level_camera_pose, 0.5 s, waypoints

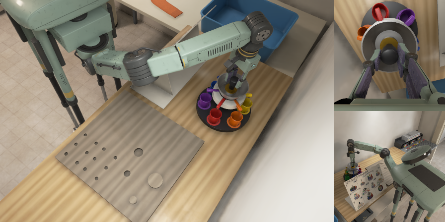R 283 743 603, 0 100 0, -55 0 83, 32. Base. Camera 1826, 3 85 53, 100 -4 0
R571686401500600500445500583032 B500500500

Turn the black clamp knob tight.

R571686401500600500445500583044
